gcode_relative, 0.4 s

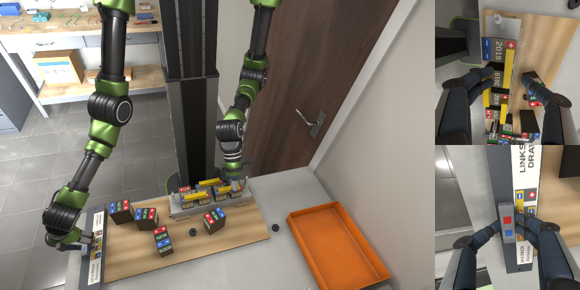R 458 -515 38, -1 19 -98, -1 98 19, 15, tips 0 -16 144, 12 16 147, -12 16 147. L 407 39 168, -5 0 -100, 100 0 -5, 46, tips 0 32 145, 12 -31 146, -12 -31 147. Base. Camera 852 -163 901, -65 21 -73, 27 96 4

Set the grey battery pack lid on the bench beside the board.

T1 G91 G1 X-0.6 Y0.0 Z-9.5 A0.2 B-0.2 C-0.1 S0.0
T2 G91 G1 X-0.3 Y0.2 Z0.1 A0.0 B0.0 C0.0 S46.5
